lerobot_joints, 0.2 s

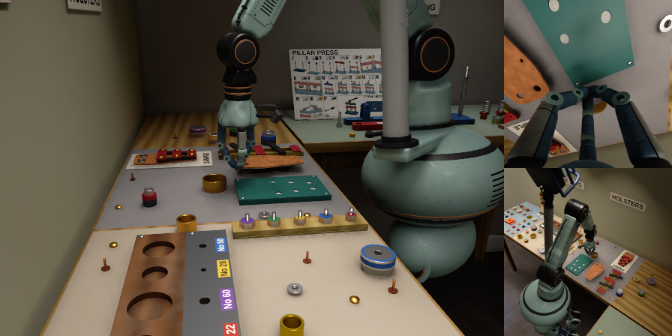R joints -62 29 115 -14 32 -16, 188 399 67, 1 1 -100, 0 100 1, 0, tips 0 -7 146, 7 4 147, -7 4 146. Torso joints 272. Base. Camera -497 1011 379, 68 -65 -33, -69 -72 0
{"j1.pos": -62.4, "j2.pos": 29.0, "j3.pos": 115.2, "j4.pos": -13.9, "j5.pos": 32.1, "j6.pos": -16.1, "grip.pos": 0, "thumb_x.pos": 0.0, "thumb_y.pos": -7.3, "thumb_z.pos": 146.3, "index_x.pos": 7.5, "index_y.pos": 3.9, "index_z.pos": 146.5, "middle_x.pos": -7.5, "middle_y.pos": 3.9, "middle_z.pos": 146.5, "t1.pos": 272.1, "forward.pos": 0.0, "left.pos": 0.0, "turn_left.pos": 0.0}

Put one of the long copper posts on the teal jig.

{"j1.pos": -63.0, "j2.pos": 25.2, "j3.pos": 124.7, "j4.pos": -16.3, "j5.pos": 27.1, "j6.pos": -12.7, "grip.pos": 0, "thumb_x.pos": 0.0, "thumb_y.pos": -3.5, "thumb_z.pos": 144.4, "index_x.pos": 1.0, "index_y.pos": 0.5, "index_z.pos": 143.2, "middle_x.pos": -1.0, "middle_y.pos": 0.5, "middle_z.pos": 143.2, "t1.pos": 272.1, "forward.pos": 0.0, "left.pos": 0.0, "turn_left.pos": 0.0}
